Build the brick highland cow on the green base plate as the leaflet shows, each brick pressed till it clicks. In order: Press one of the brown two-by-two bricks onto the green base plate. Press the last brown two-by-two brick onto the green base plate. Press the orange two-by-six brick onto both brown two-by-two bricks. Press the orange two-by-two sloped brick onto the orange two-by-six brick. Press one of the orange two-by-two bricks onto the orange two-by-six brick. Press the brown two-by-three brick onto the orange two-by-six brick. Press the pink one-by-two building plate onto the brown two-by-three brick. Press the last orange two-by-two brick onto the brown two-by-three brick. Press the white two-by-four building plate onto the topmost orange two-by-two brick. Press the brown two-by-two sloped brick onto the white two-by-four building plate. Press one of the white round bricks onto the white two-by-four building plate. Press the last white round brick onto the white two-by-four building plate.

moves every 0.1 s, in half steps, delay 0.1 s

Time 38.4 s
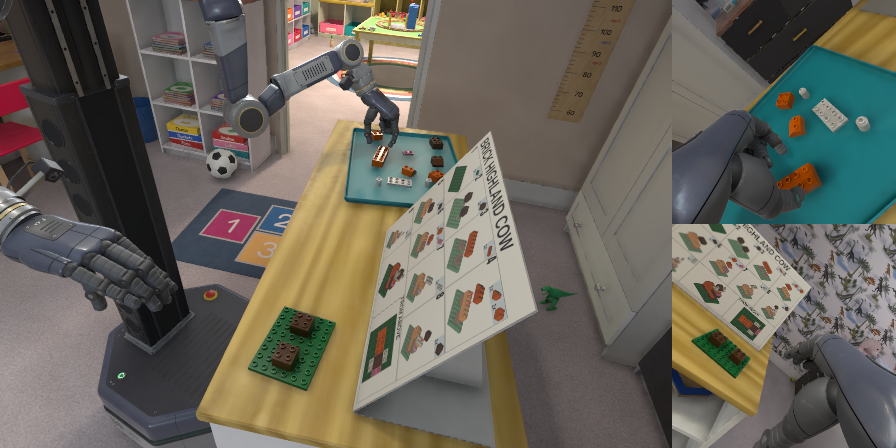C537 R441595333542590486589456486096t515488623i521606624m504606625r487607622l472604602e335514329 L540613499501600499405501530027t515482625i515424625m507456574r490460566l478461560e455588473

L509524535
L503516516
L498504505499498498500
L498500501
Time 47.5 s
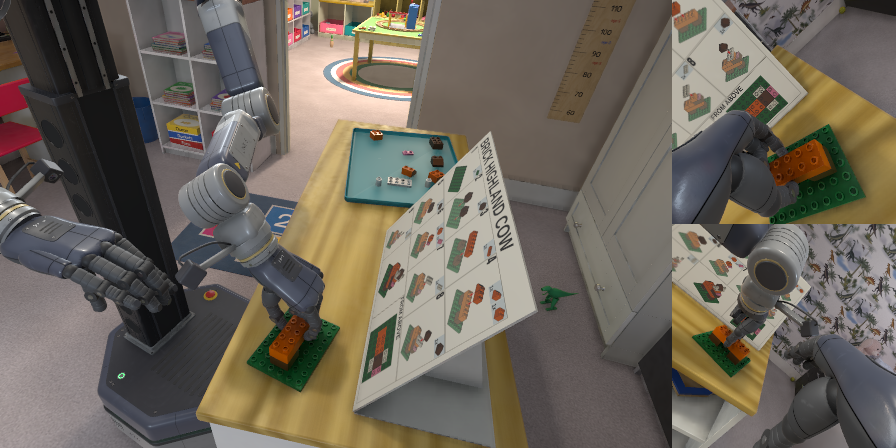C537 R441595333542590486589456486096t515488623i521606624m504606625r487607622l472604602e335514329 L492621342502600503406501534018t511476624i515430625m507455563r490457556l478458551e465572430

Lt502507500i500493500m500501507r500504504l501503503
Lt503505500i500496500m500502507r500501505l500501504
Lt502501501m500501507r500501503l501501503
L499498503m499500505r499499505l500499504
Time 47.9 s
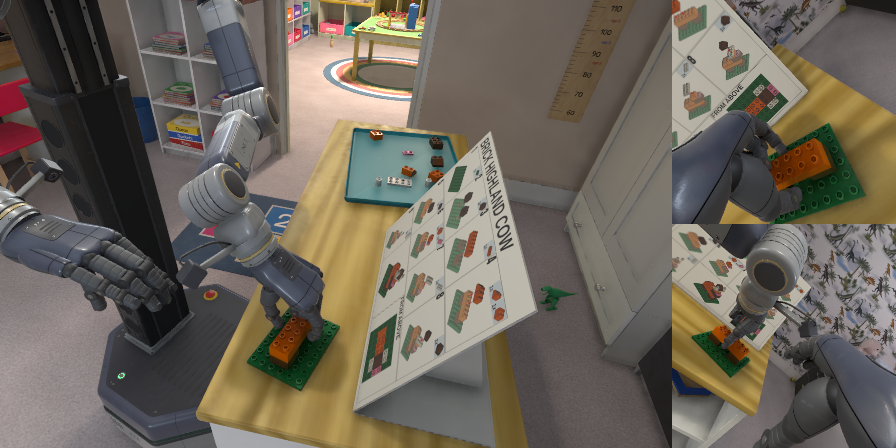C537 R441595333542590486589456486096t515488623i521606624m504606625r487607622l472604602e335514329 L492621343502600503406501534027t514482624i515424625m507457570r490459560l478460554e465572430

L499486503t501500501l501501505
L500464504t501500500
L506446515m500500501r500500502
L514440533500502500500
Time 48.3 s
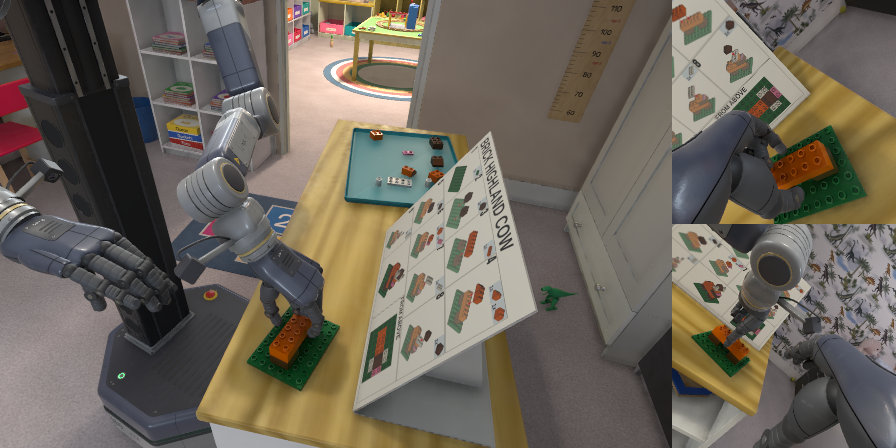C537 R441595333542590486589456486096t515488623i521606624m504606625r487607622l472604602e335514329 L492616343502600503406501534027t515482625i515424625m506457573r490459564l479461559e465572431

L525450559500504500500r500501501
L537470580500506500500r500501501
L542488593500506500500
L544498597500506500500
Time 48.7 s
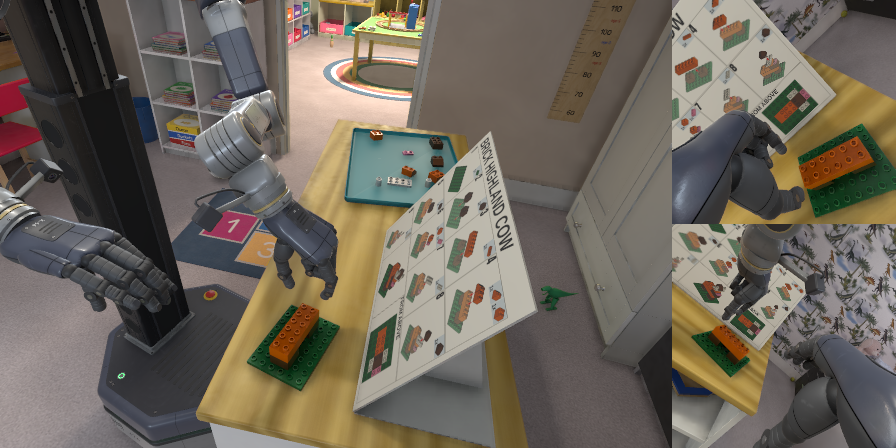C537 R441595333542590486589456486096t515488623i521606624m504606625r487607622l472604602e335514329 L499607357502600502407501537027t515482624i515424625m506457574r490459566l479461559e467579444

L544502597500506500500
L544504597500506500500
L546504596500506500500
L546504596500506500500
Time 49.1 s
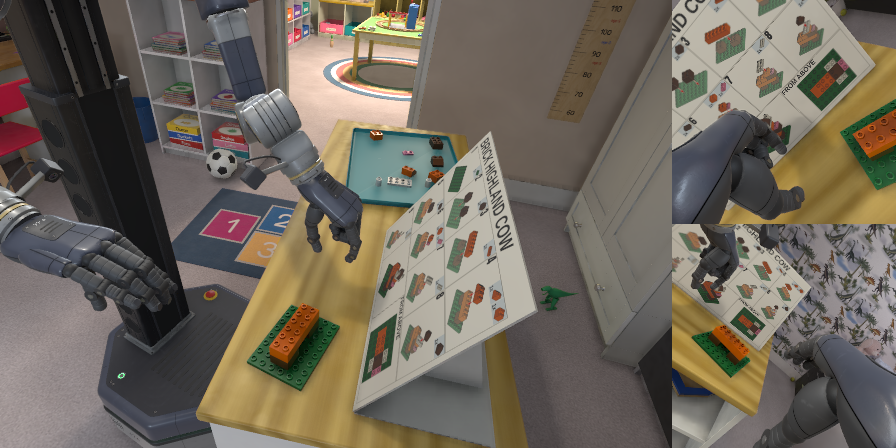C537 R441595333542590486589456486096t515488623i521606624m504606625r487607622l472604602e335514329 L509607378502600502409501542027t515482624i515424625m506457574r490460566l479461559e461586460

L543504595500506500500
L544504597500506500500
L544504597500506500500
L543504595500508500500
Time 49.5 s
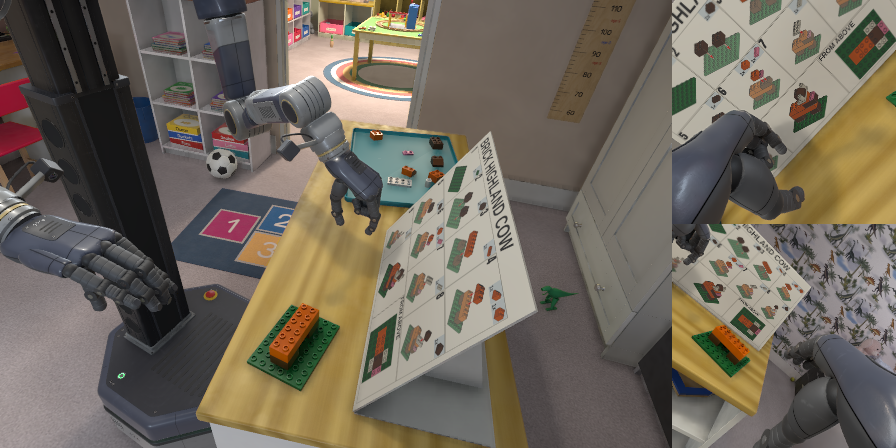C537 R441595333542590486589456486096t515488623i521606624m504606625r487607622l472604602e335514329 L519608399502600501411501546027t515482624i515424625m506457574r490460566l479461559e451588469

L545502594500508500500
L546502596500506500500
L544504597500506500500
L544504597500506500500
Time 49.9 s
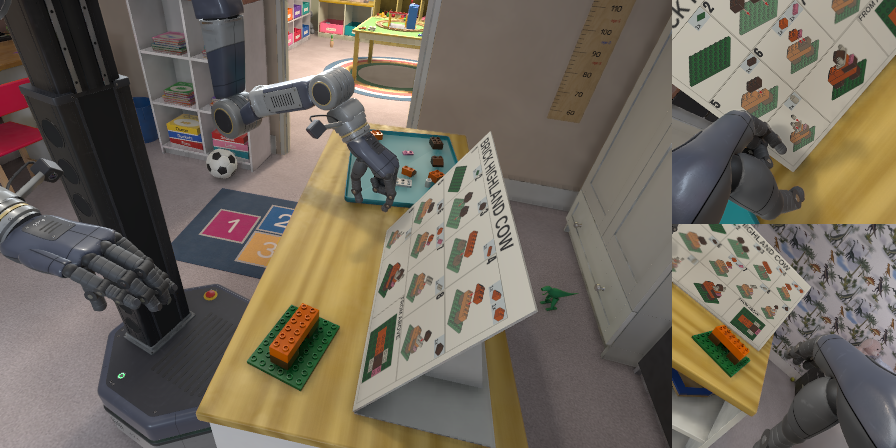C537 R441595333542590486589456486096t515488623i521606624m504606625r487607622l472604602e335514329 L529609420501600501414501551027t515482624i515424625m506457574r490460566l479461559e446589472

L544504597500506500500
L544504597500506500500
L546502596500506500500
L546502596500506500500
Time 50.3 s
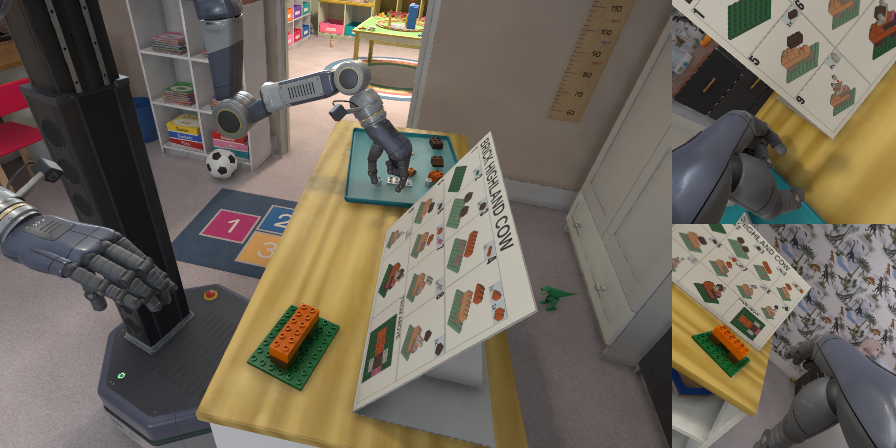C537 R441595333542590486589456486096t515488623i521606624m504606625r487607622l472604602e335514329 L539610441501600500416501555027t515482624i515424625m506457574r490460566l479461559e450589472

L543504595500508500500e541496515
L543504595500508500500
L544504597500506500500
L543504595500506500500
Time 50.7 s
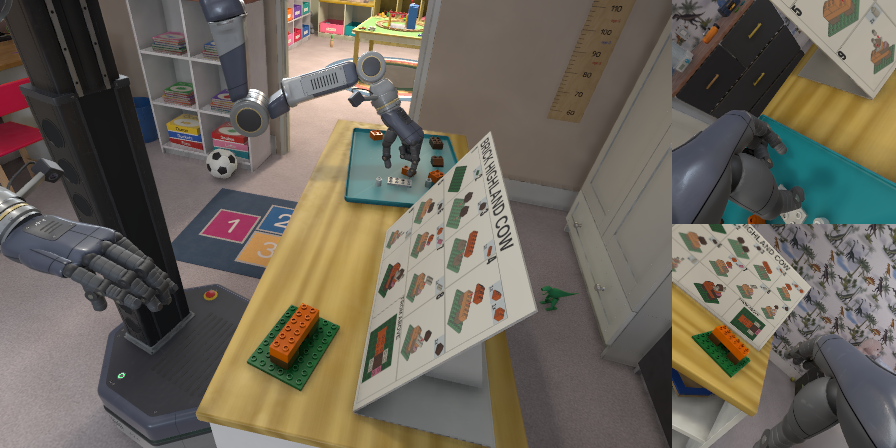C537 R441595333542590486589456486096t515488623i521606624m504606625r487607622l472604602e335514329 L549611462501600499419501559027t515482624i515424625m506457574r490460566l479461559e460587475

L541506589500506500500
L536510578
L529516562502504499500
L517524540
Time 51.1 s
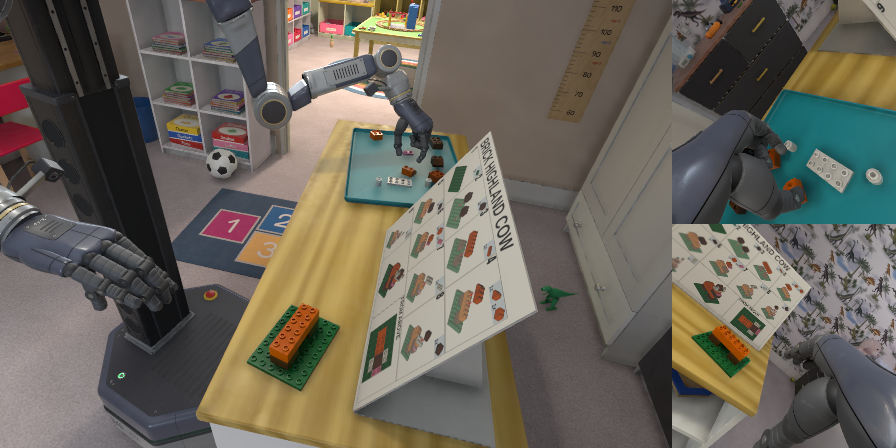C537 R441595333542590486589456486096t515488623i521606624m504606625r487607622l472604602e335514329 L558613480501600499422501562027t515482624i515424625m506457574r490460566l479461559e470583480

L507522521
L501510508500500500500
hold
hold
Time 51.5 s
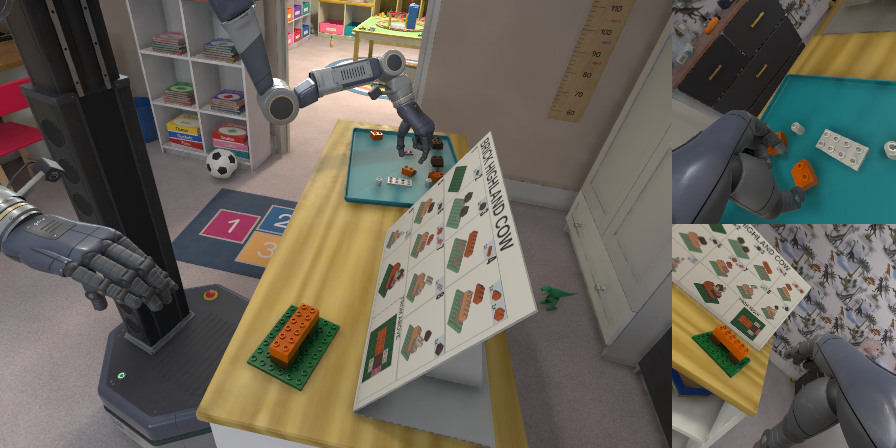C537 R441595333542590486589456486096t515488623i521606624m504606625r487607622l472604602e335514329 L560616484500600499423501563027t515482624i515424625m506457574r490460566l479461559e471583481

hold
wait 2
L497500499
hold
hold
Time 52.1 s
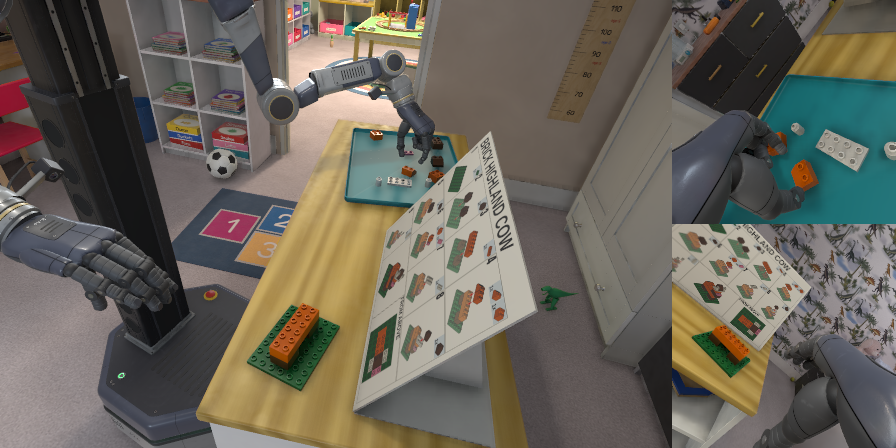C537 R441595333542590486589456486096t515488623i521606624m504606625r487607622l472604602e335514329 L560617484501600500422501563027t515482624i515424625m506457574r490460566l479461559e470583481

hold
L499510503
L500522504500498500500
L500530504
L497532503t500496500i500503500
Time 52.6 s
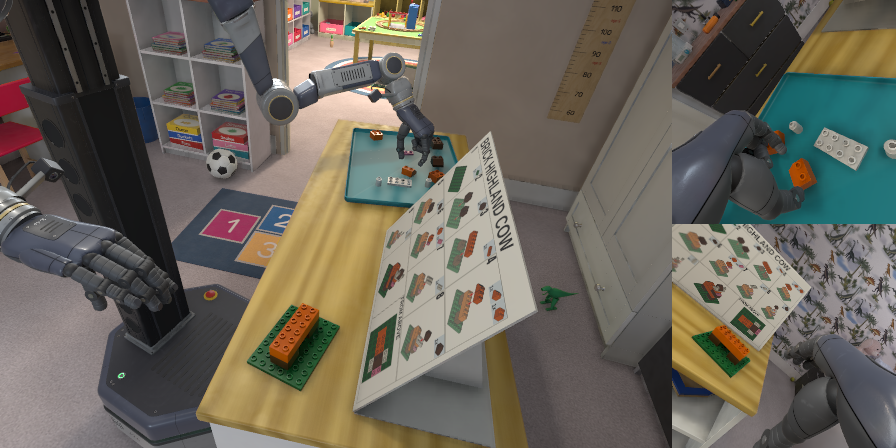C537 R441595333542590486589456486096t515488623i521606624m504606625r487607622l472604602e335514329 L560620484500600500422501562027t515482624i515424625m506457574r490460566l479461559e470583481

L498526501t500495500i500504500
L498516501
L498508501t500496500i500504500
L498502501t500496500i500504500
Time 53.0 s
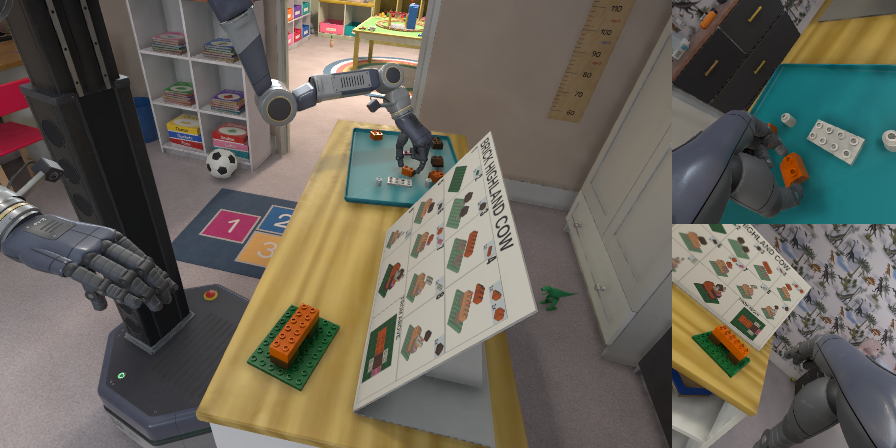C537 R441595333542590486589456486096t515488623i521606624m504606625r487607622l472604602e335514329 L560625484500600500422501563021t515478624i515427625m506457574r490460566l479461559e469584481

Lt500496500
Lt500496500i500504500
L499494503t500496500i500504500
L499478503t500497499i500503499
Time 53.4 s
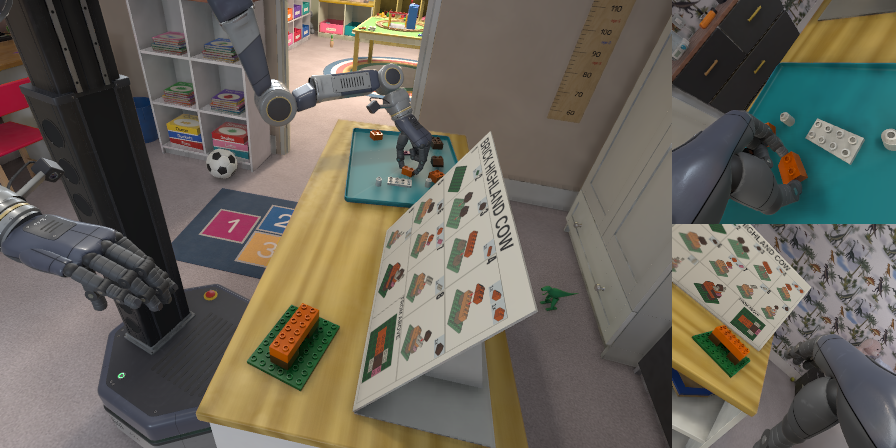C537 R441595333542590486589456486096t515488623i521606624m504606625r487607622l472604602e335514329 L560625484500600500422501563016t515474625i515430625m506457574r490460566l479461559e469584481

L497458499t501490497i502510498m500500498r500500498l500500498
L491442484t501482494i502517495m500500497r500500497
L482436464t501481494i502518495m500500497l501500497
L469448437501498502500i502519495m500500497r500500497l501499497
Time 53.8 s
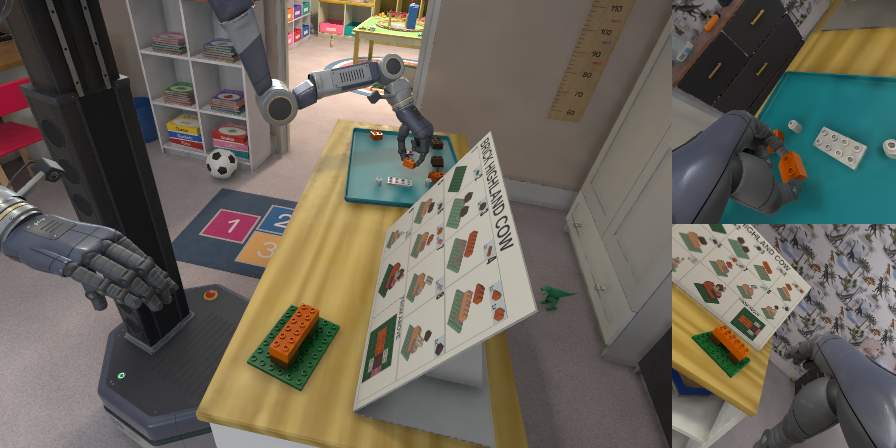C537 R441595333542590486589456486096t515488623i521606624m504606625r487607622l472604602e335514329 L559615482501600500422501562013t515472624i515431625m506457572r490460564l479461558e469584480

L457466414501496502500m500500497r500500497
L452482403498496501500t502482495m500500497l501499498
L454490402498496501500m500500497r500500497l500500498
L453494401500496500500
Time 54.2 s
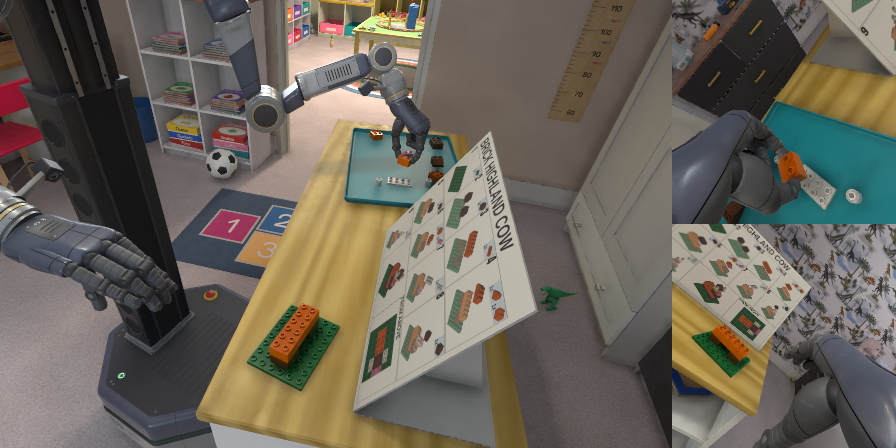C537 R441595333542590486589456486096t515488623i521606624m504606625r487607622l472604602e335514329 L549608463500600500420500560013t515472624i515431625m506457568r490460561l479460555e459587474

L451496401500496500500m500500497r500499497l500500498
L452496403498496501500
L452496403498496501500
L452496403498496501500m500499498r500499498l500499499
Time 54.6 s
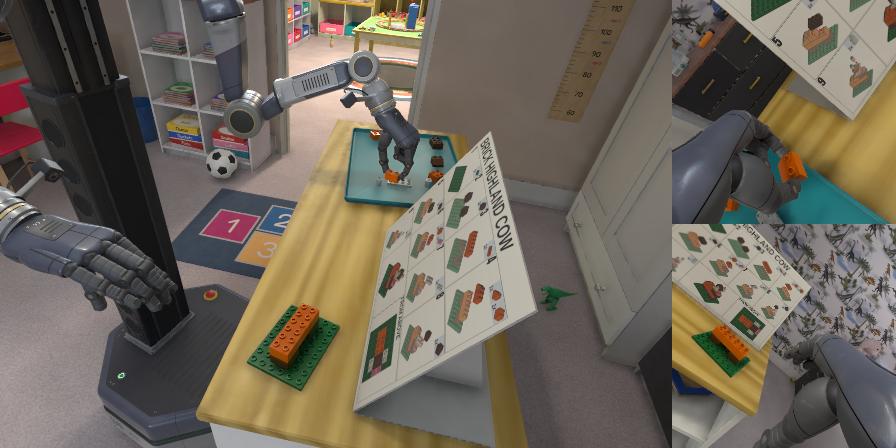C537 R441595333542590486589456486096t515488623i521606624m504606625r487607622l472604602e335514329 L539607441500600500418500558013t515472624i515432625m506457565r490459558l479460553e451589472

L452496403498496501500
L454496402500496500500
L454496402500496500500m500499499r500499499l500499499
L454494402497496499500
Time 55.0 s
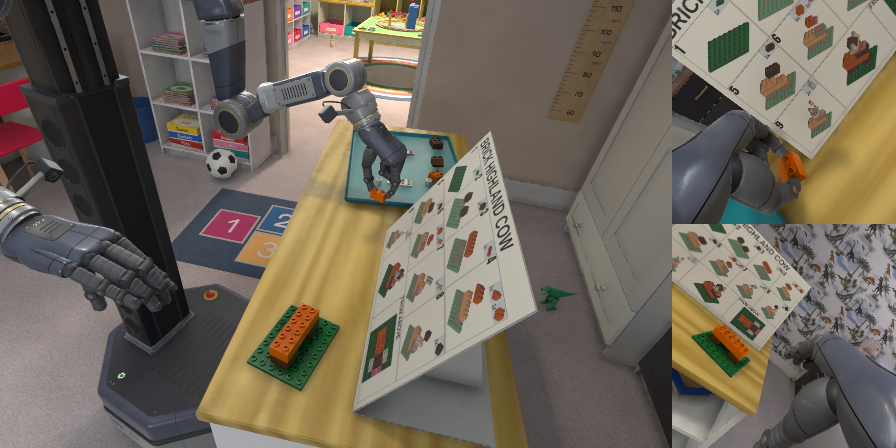C537 R441595333542590486589456486096t515488623i521606624m504606625r487607622l472604602e335514329 L528607418500600500417500555014t515472624i515432625m506456563r490458556l478459552e449589471

L451496401498496501500
L451496401498496501500
L452494403498496501500
L453494405500496500500
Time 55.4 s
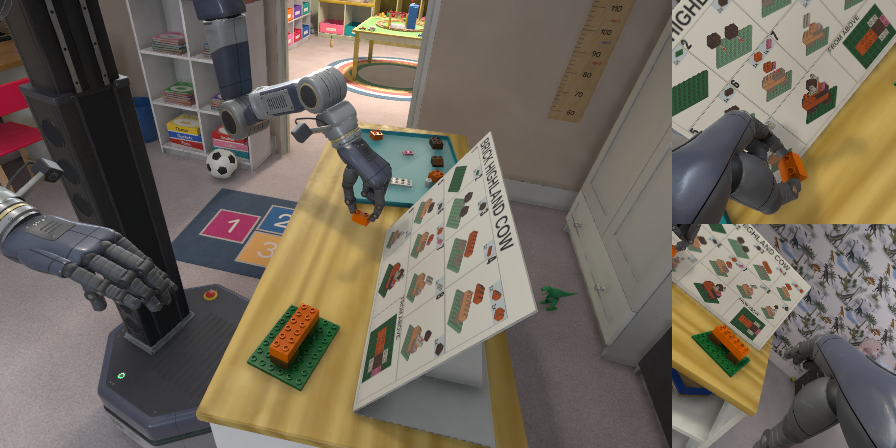C537 R441595333542590486589456486096t515488623i521606624m504606625r487607622l472604602e335514329 L518606396500600499415500552014t515472624i515432625m506455563r490458556l478458551e455588467

L454494402500496500500
L454496402498496501500
L452496403498494501500e543476442
L452496403
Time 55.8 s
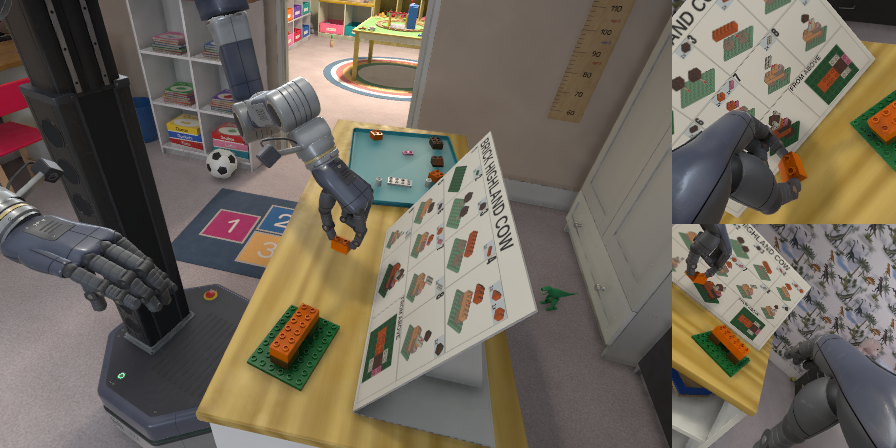C537 R441595333542590486589456486096t515488623i521606624m504606625r487607622l472604602e335514329 L507605374500600499413500550014t515472624i515432625m506455563r490458556l478458551e465584455

L453498407500496500500
L457506414500496500500
L465516428497496499500
L476528454
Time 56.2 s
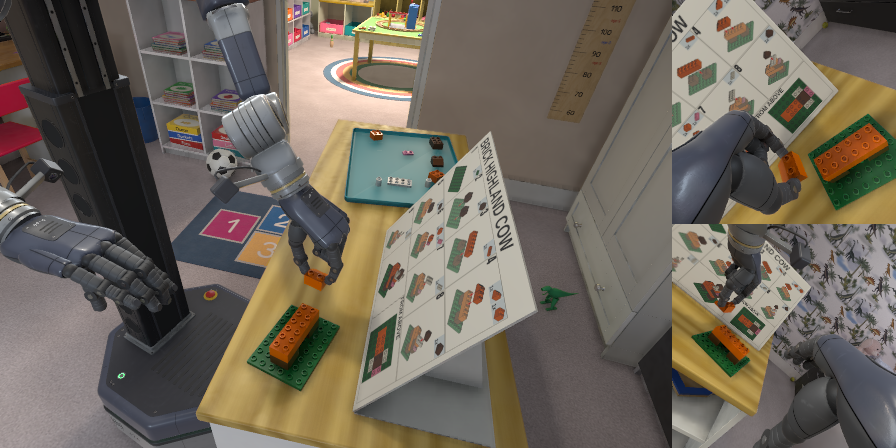C537 R441595333542590486589456486096t515488623i521606624m504606625r487607622l472604602e335514329 L498606353500600500412500547014t515472624i515432625m506455563r490458556l478458551e468577440

L489534479
L496522495
L498506501
hold
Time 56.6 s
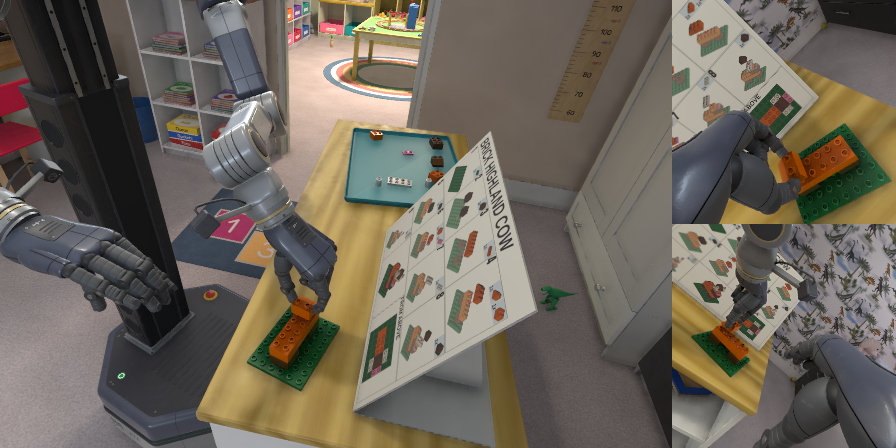C537 R441595333542590486589456486096t515488623i521606624m504606625r487607622l472604602e335514329 L495612348500600499411501546014t515472624i515432625m506455563r490458556l478458551e467577439

hold
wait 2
L500498504
L501498506
hold
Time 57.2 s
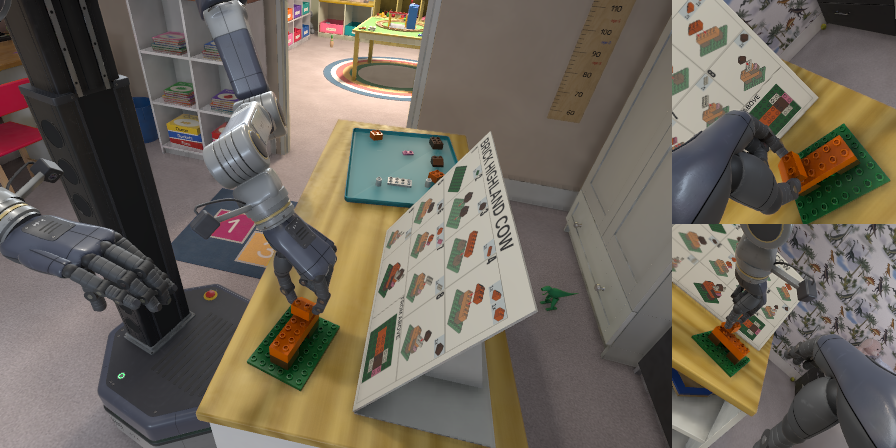C537 R441595333542590486589456486096t515488623i521606624m504606625r487607622l472604602e335514329 L495612348500600499411501546014t515472624i515432625m506455563r490458556l478458551e467577439

hold
hold
L498506505499498498500
L499510507498498496500
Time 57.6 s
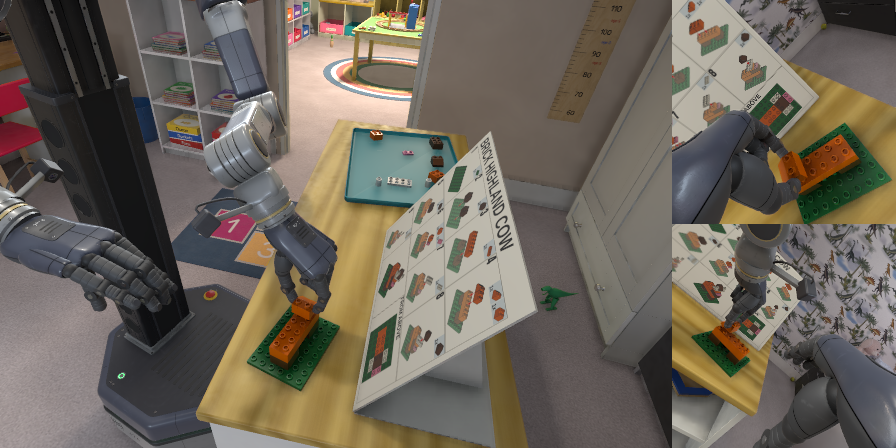C537 R441595333542590486589456486096t515488623i521606624m504606625r487607622l472604602e335514329 L496612349501600499411501546014t515472624i515432625m506455563r490458556l478458551e467577440

L499510507
L500506504
L499504503
L499504503
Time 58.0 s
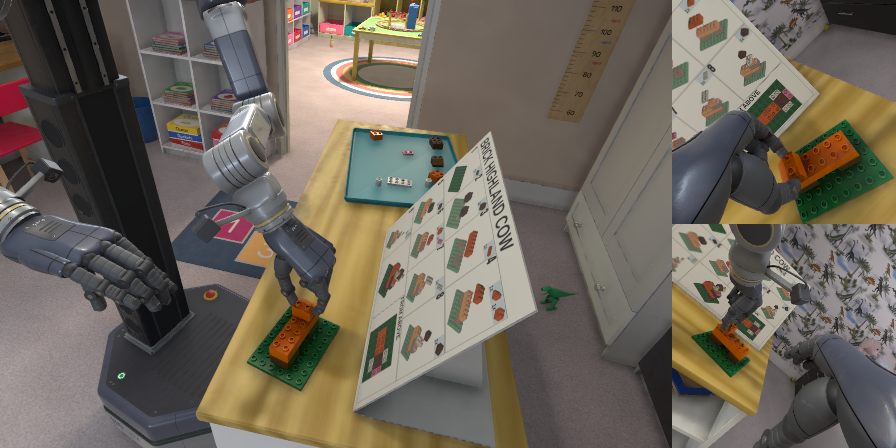C537 R441595333542590486589456486096t515488623i521606624m504606625r487607622l472604602e335514329 L496614349502600498411502545014t515472624i515432625m506455563r490458556l478458551e466578441

hold
hold
L499508503502498499500t502479493i504522492
L499512503t502472490i505529489
L499516503500500500500t503470489i505530488
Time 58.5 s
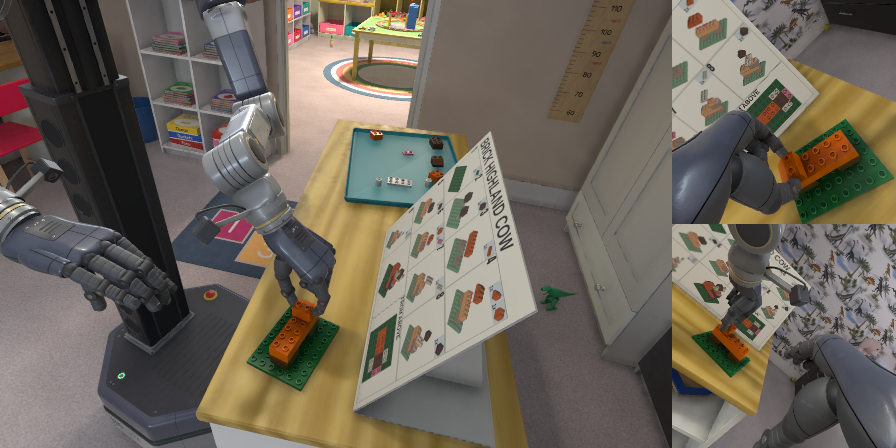C537 R441595333542590486589456486096t515488623i521606624m504606625r487607622l472604602e335514329 L496615349502600499411503545014t515472624i515432625m506455563r490458556l478458551e466578440

L500520504
L500524504i504530488
L500528504
Lt504469488
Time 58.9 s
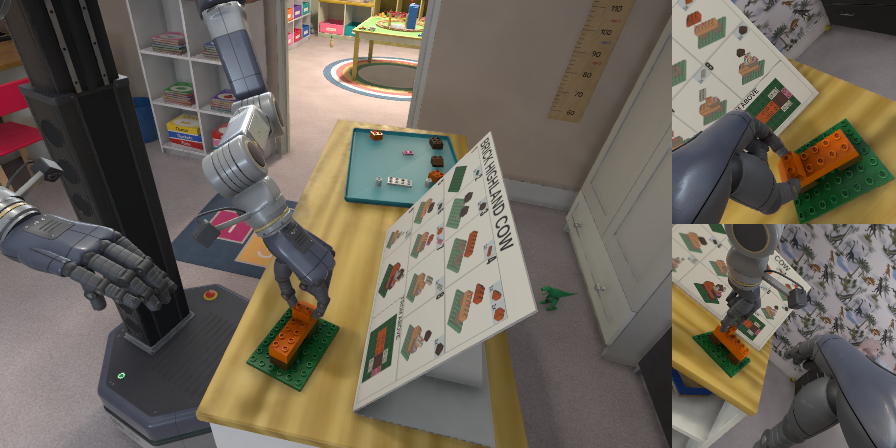C537 R441594333542590486589456486096t515488623i521606624m504606625r487607622l472604602e335514329 L496616349503600498411504545013t515472624i517432625m506455563r490458556l478458551e466578441

L499528503
hold
hold
hold
L498518505t501484496i500516496
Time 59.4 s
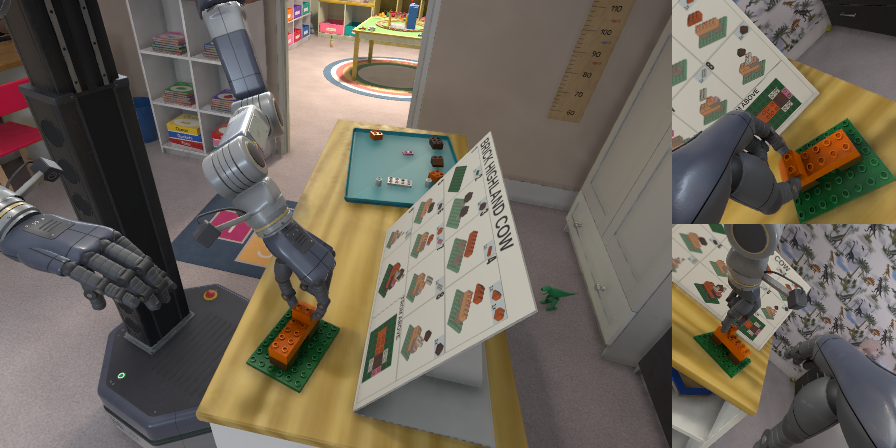C537 R441594333542590486589456486096t515488623i521606624m504606625r487607622l472604602e335514329 L496616349503600497411504544013t516472624i518432625m506455563r490458556l478458551e466578440

L498510505t500501500i500501500
L499506503t500502500i500499500
L497502503t500503500i501498500
L498500505t500503500i501497500
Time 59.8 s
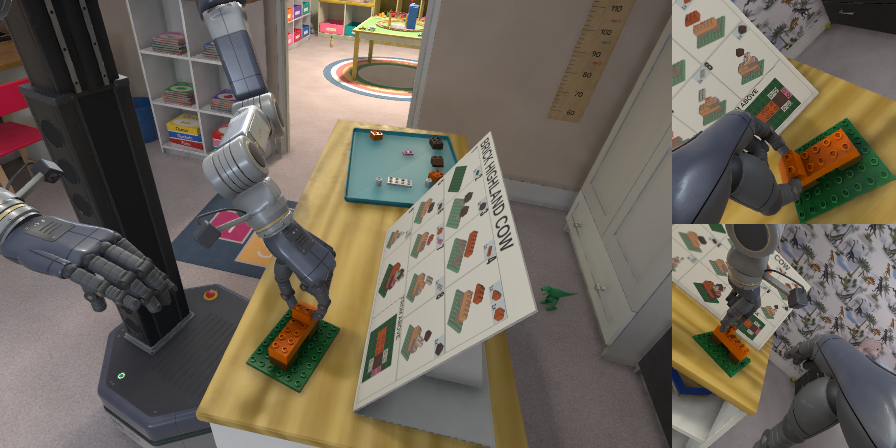C537 R441595333542590486589456486096t515488623i521606624m504606625r487607622l472604602e335514329 L496616349502600499411503545017t516474624i518429625m506455563r490458556l478458551e466578440

Lt500508500i500495500m500501503r500501502l500501501
Lt499507500i498494500m500501507r500503503l501503503
Li497497500m500502507r500502506l500501504
L499494503m500501507r500501504l500501503
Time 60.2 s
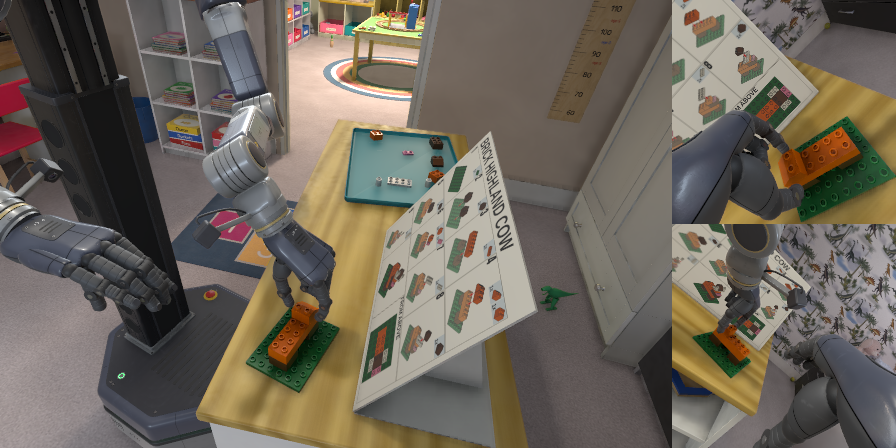C537 R441595333542590486589456486096t515488623i521606624m504606625r487607622l472604602e335514329 L496616350502600499411503545026t515481624i517424625m506456569r490460559l478461554e466578441

L499474503m500500505r500500503l500499504
L502452506t500501501r500500502l501501504
L512440528500504500500r500500502l501501504
L521442554500506500500m500500501r500500502
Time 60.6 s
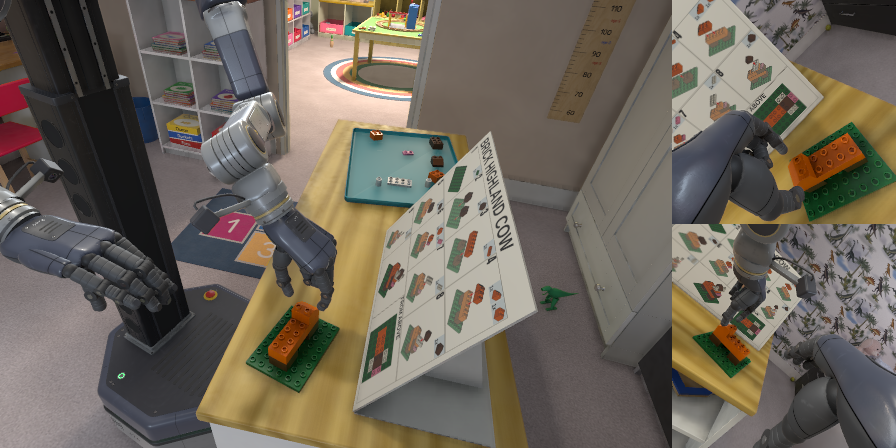C537 R441595333542590486589456486096t515488623i521606624m504606625r487607622l472604602e335514329 L497607352502600499411503546027t515482624i516424625m506456573r490460563l479461558e467578441

L532464580500508500500r500500502
L539486596501510502500r500500502
L542500604501510502500
L544506603500510500500r500500501
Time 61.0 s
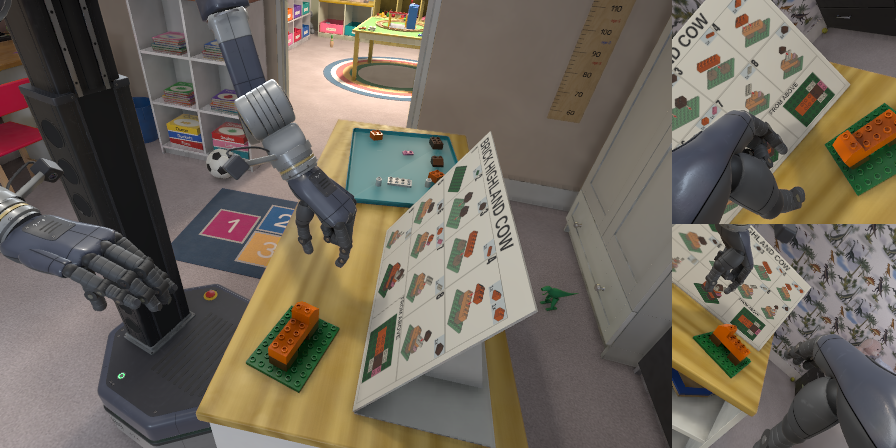C537 R441595333542590486589456486096t515488623i521606624m504606625r487607622l472604602e335514329 L505602371501600498415502552027t515483625i516424625m506457574r490460565l479461559e464584456

L543508601502510499500
L542508602502512499500
L542508602502512499500
L543506601500510500500
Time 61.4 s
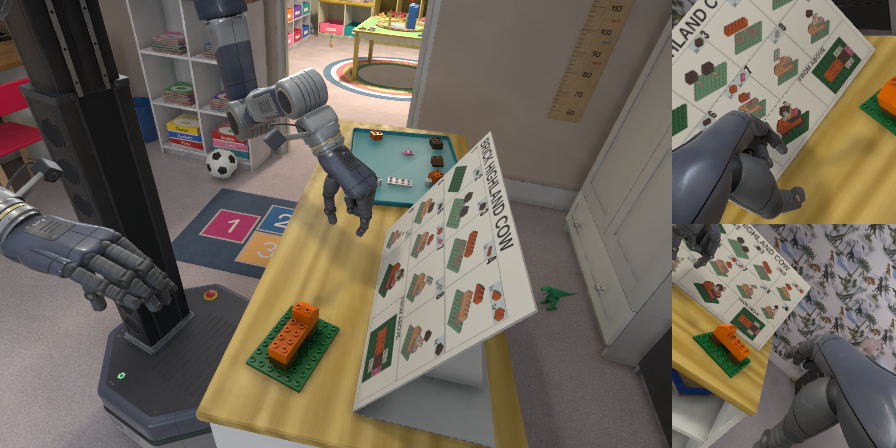C537 R441595333542590486589456486096t515488623i521606624m504606625r487607622l472604602e335514329 L515604394502600499419502559027t515483625i516424625m506457574r490460565l479461559e454588468

L546506602500510500500
L546508602502512499500
L551508598502512499500
L556508596502510499500
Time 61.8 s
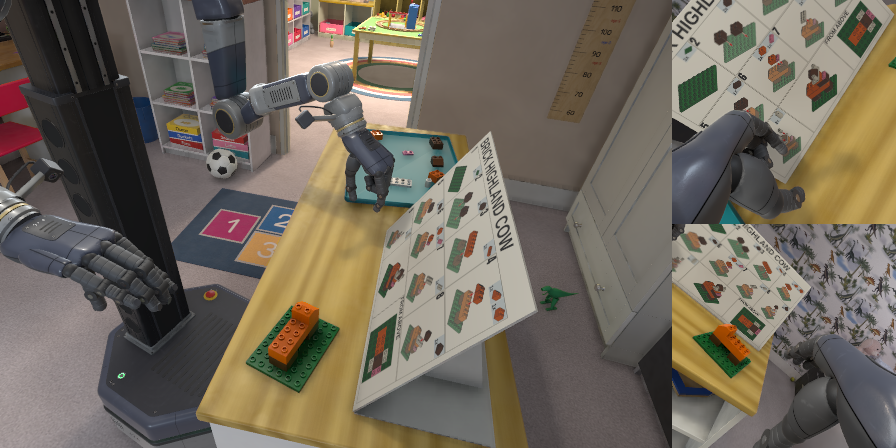C537 R441595333542590486589456486096t515488623i521606624m504606625r487607622l472604602e335514329 L525606416501600499425502566027t515483625i516424625m506457574r490460565l479461559e448589472

L562506593501510502500
L565506590501512502500
L568506586502512499500
L569506586502510499500e554488514
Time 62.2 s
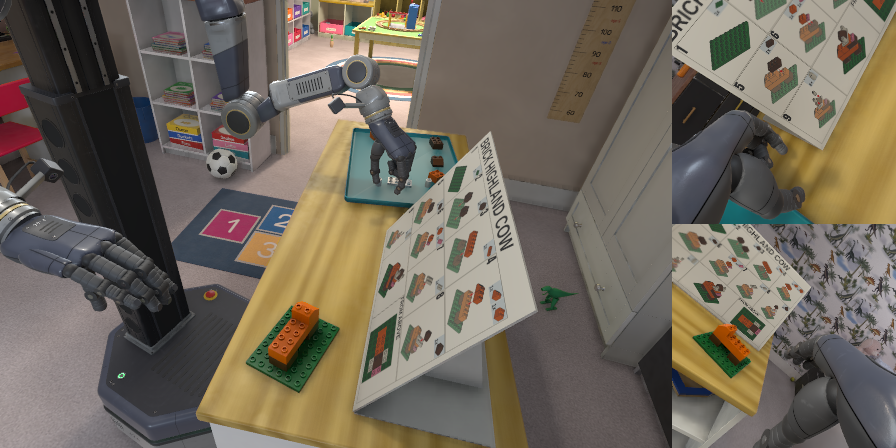C537 R441595333542590486589456486096t515488623i521606624m504606625r487607622l472604602e335514329 L540607435501600499430501572027t515483625i516424625m506457574r490460565l479461559e455588472

L571506585500510500500e561484520
L571506585500510500500
L571506583502512499500
L571506583502512499500
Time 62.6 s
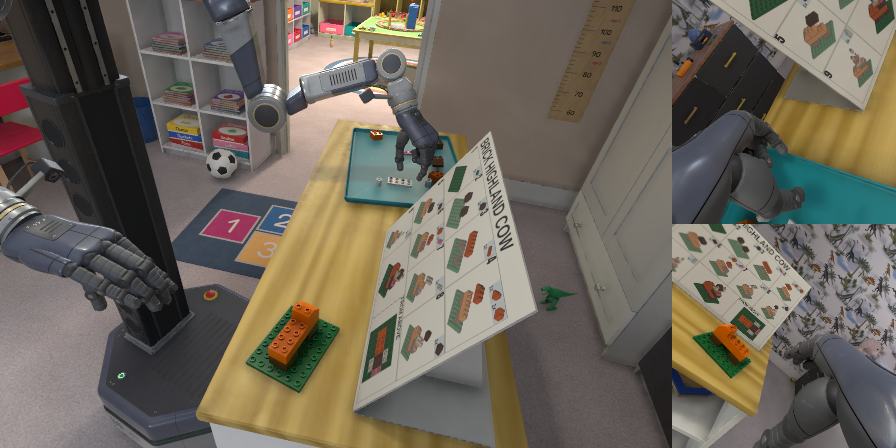C537 R441595333542590486589456486096t515488623i521606624m504606625r487607622l472604602e335514329 L556609454500600499437501577027t515483625i516424625m506457574r490460565l479461559e470584476

L571506583501510497500
L568508582501510497500
L563510575500508500500
L554514566500508500500
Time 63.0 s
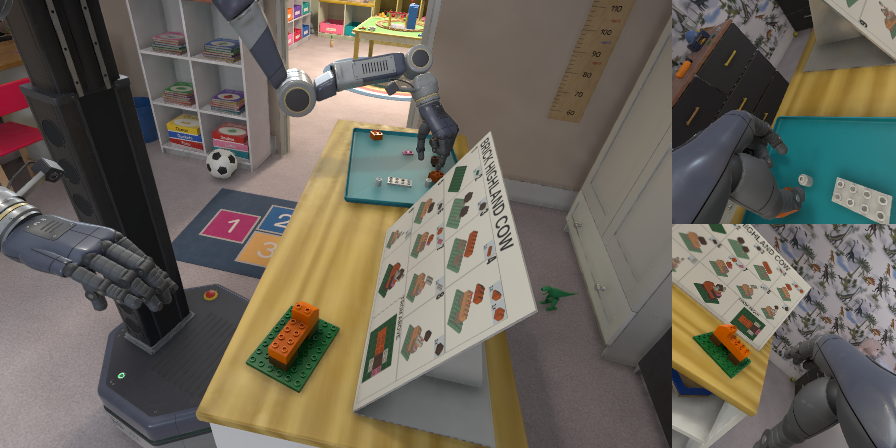C537 R441595333542590486589456486096t515488623i521606624m504606625r487607622l472604602e335514329 L571611471500600499443501582027t515483625i516424625m506457574r490460565l479461559e485574483

L538522547502506499500
L523526527502504499500
L508516514
L500504504
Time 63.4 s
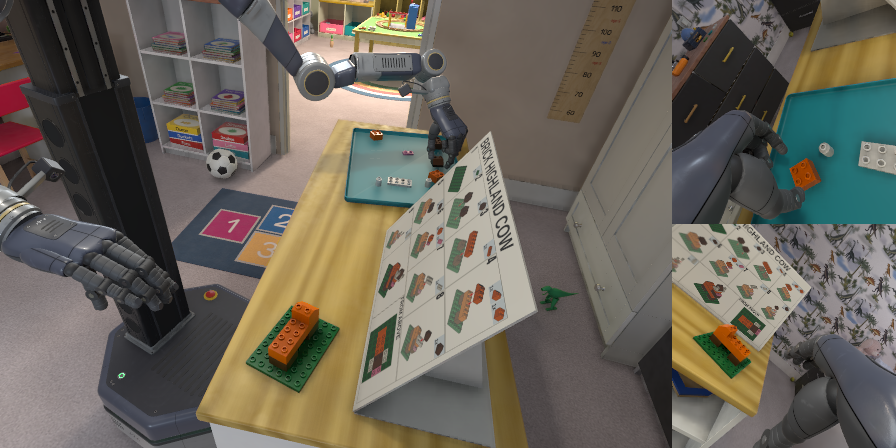C537 R441595333542590486589456486096t515488623i521606624m504606625r487607622l472604602e335514329 L578616479500600500446500584027t515483625i516424625m506457574r490460565l479461559e492568487

hold
hold
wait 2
L499500498
hold
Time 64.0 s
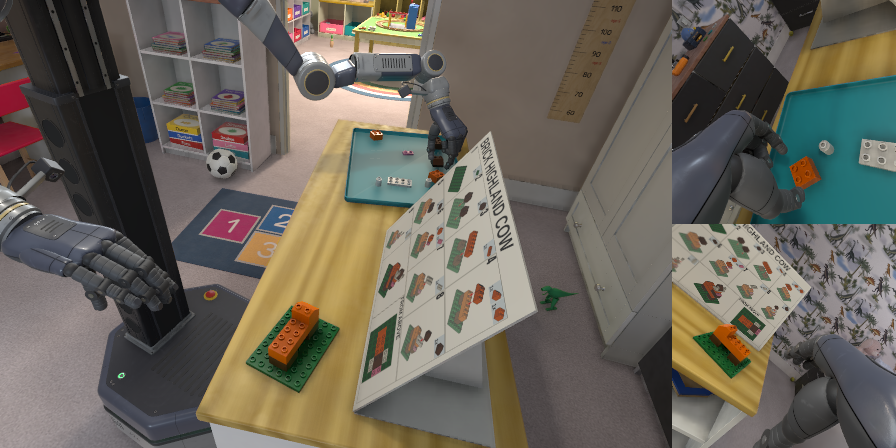C537 R441595333542590486589456486096t515488623i521606624m504606625r487607622l472604602e335514329 L578616479501600500446500584027t515483625i516424625m506457574r490460565l479461559e492568487

L499498498
hold
L498498501
L498500501
L498514501
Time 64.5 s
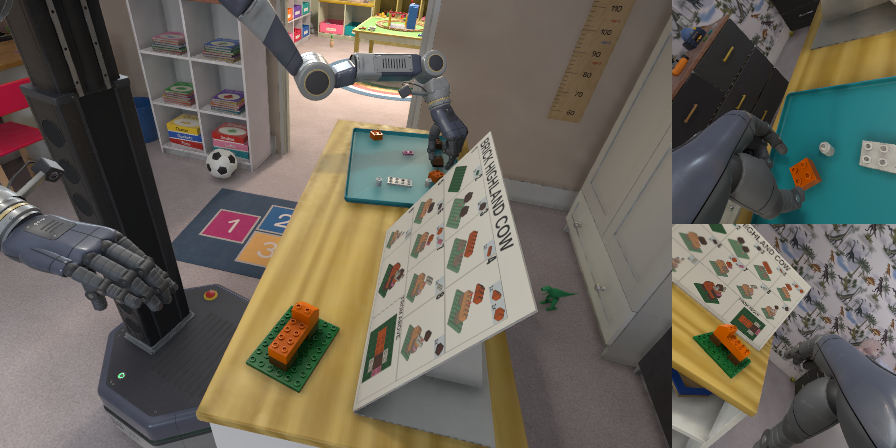C537 R441595333542590486589456486096t515488623i521606624m504606625r487607622l472604602e335514329 L578616478501600500446500584027t515483625i516424625m506457574r490460565l479461559e492568486

L498528501
L498532501
L498530501t500495500i500504500
L498524501t500494500
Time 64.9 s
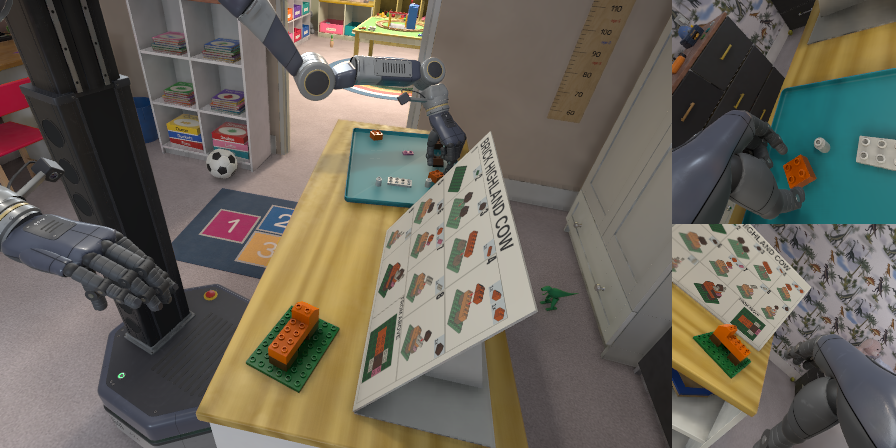C537 R441595333542590486589456486096t515488623i521606624m504606625r487607622l472604602e335514329 L578622478501600500446500584027t515482625i516424625m506457574r490460565l479461559e492568486

L498516501i499504500
L498508501t499495500i499504500
Lt500495500i500504500
Lt500495500i500505500
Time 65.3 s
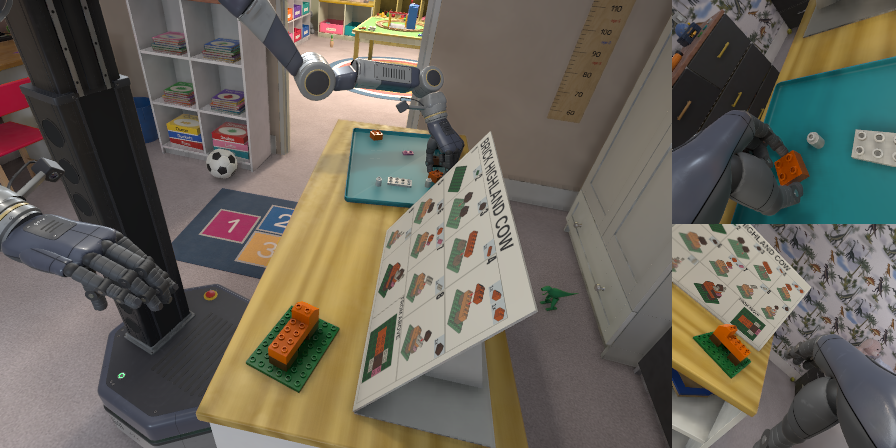C537 R441595333542590486589456486096t515488623i521606624m504606625r487607622l472604602e335514329 L578625478501600500446500584018t515476625i515429625m506457574r490460565l479461559e492568486

Lt500494500i500505500
L498494501t501493498i501507498
L498480501t501485496i502514496m500500497r500499498l500499498
L496462500498498501500t502480493i503520494r500500497l501500497
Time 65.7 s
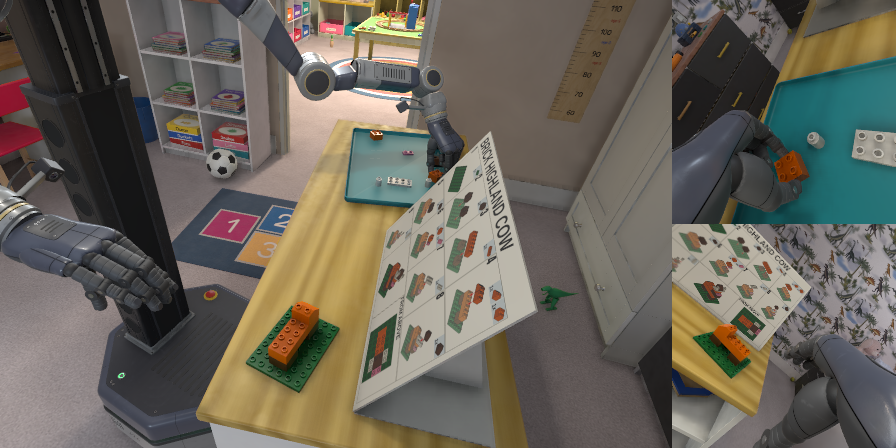C537 R441595333542590486589456486096t515488623i521606624m504606625r487607622l472604602e335514329 L578624478501600500446500584015t515474625i515431625m506457574r490460565l479461559e492568486

L487444490m500500497
L477436477500498500500t502480494i503520494m500500497r500500497l501499497
L459446455500496500500m500500497r500500497l501500498
L442460436500492500500m500500497l500500498
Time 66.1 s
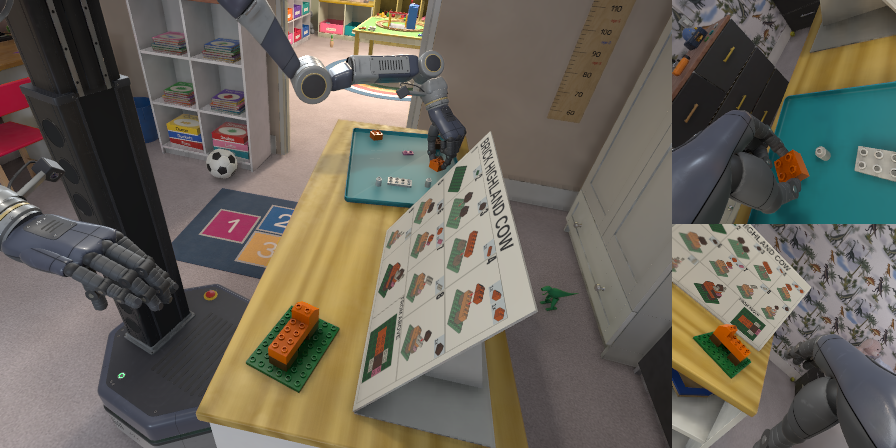C537 R441595333542590486589456486096t515488623i521606624m504606625r487607622l472604602e335514329 L574612475501600500444501583013t515472624i516431625m506457570r491460562l479460556e487573484

L433476424501490502500m500500497r500500497l500500498
L431488421501490502500
L429492422498492501500m500500497r499499497l500499498
L430492423498492501500
